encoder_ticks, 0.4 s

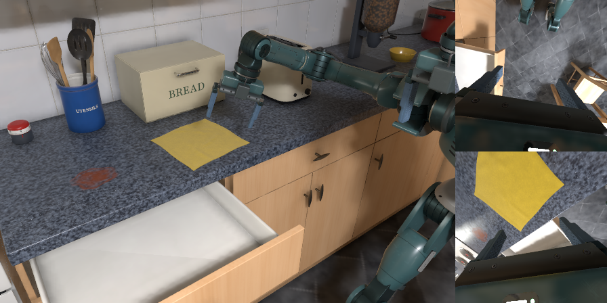R joints 70 87 -47 97 81 -98 -51, 416 -539 1028, 28 -14 -95, -80 51 -31, 110. L joints 144 6 -102 78 -36 97 -111, 351 -31 1201, 0 0 -100, 0 100 0, 110. Torso joints 331. Camera 949 217 1503, -48 -69 -54, -82 57 -1
2848,3038,1510,3153,2968,930,1472,110,3688,2114,882,2932,1633,3154,789,110,331

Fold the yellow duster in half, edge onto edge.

2848,3030,1510,3123,3000,838,1515,110,3689,2114,883,2931,1633,3155,789,110,330
